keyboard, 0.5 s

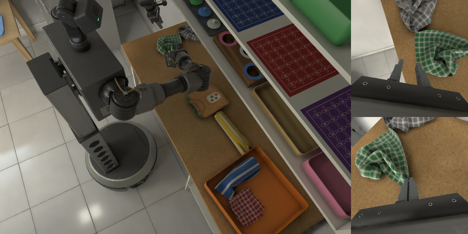R 41 1302 1028, 16 78 60, 97 0 -25, 2. L -62 1249 1271, 38 92 3, -3 4 -100, 33. Base. Camera 2175, 2 90 44, 100 -2 0

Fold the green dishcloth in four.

R> a33 f1 s33 k1 e3 j1 x2 L> d4 s11 e3 l1
